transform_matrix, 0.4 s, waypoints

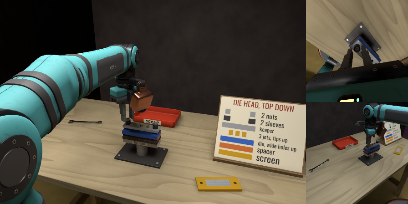R 492 -146 159, 0 0 -100, 57 -82 0, 26. Base. Camera -254 -149 519, 92 -11 -38, -12 -99 0
matrix: 0.820 0.573 0.000 0.492 0.573 -0.820 -0.002 -0.146 -0.001 0.001 -1.000 0.159; gripper: 0.026
base: 0.000 0.000 0.000

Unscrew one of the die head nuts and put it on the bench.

matrix: 0.818 0.575 -0.004 0.493 0.575 -0.818 0.003 -0.146 -0.002 -0.005 -1.000 0.159; gripper: 0.000
